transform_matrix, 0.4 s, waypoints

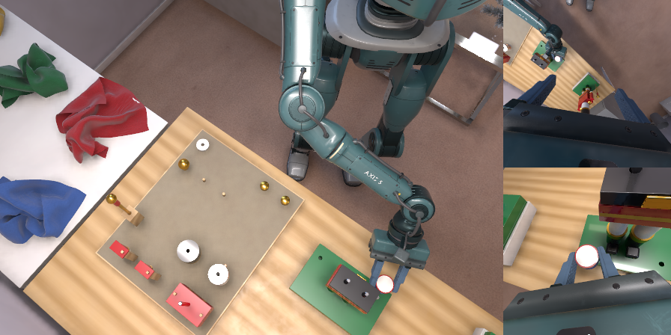R 596 16 840, 70 -9 -71, -13 -99 0, 38. L 513 205 1315, 0 0 -100, 0 100 0, 110. Base. Camera 685 -266 1767, -34 -4 -94, -10 99 0
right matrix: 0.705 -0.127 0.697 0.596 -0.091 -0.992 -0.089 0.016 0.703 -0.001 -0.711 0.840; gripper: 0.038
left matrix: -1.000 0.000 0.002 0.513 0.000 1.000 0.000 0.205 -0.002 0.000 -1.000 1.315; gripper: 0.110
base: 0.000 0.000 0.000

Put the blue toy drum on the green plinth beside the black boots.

right matrix: 0.705 -0.127 0.697 0.623 -0.092 -0.992 -0.088 0.013 0.703 -0.002 -0.711 0.833; gripper: 0.029
